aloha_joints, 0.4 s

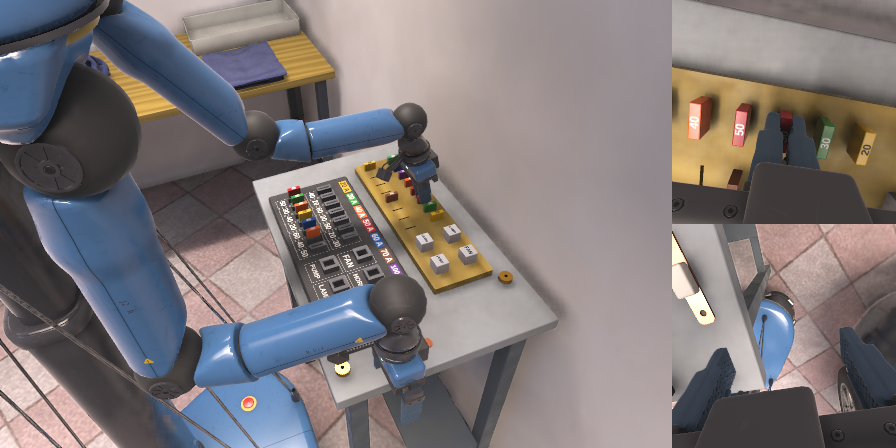R joints 14 -9 117 0 -107 -14, 363 -284 67, 0 0 -100, 0 -100 0, 94. L joints -7 28 63 -1 -79 7, 641 153 38, 20 0 -98, 0 -100 0, 8. Torso joints 790. Base. Camera 188 -635 806, 20 70 -69, 94 -34 -7
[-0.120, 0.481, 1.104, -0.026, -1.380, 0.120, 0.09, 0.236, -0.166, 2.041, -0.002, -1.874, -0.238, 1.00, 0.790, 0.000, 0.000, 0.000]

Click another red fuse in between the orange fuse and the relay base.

[-0.120, 0.476, 1.142, -0.025, -1.413, 0.119, 0.00, 0.236, -0.166, 2.042, -0.002, -1.874, -0.238, 1.00, 0.790, 0.000, 0.000, 0.000]
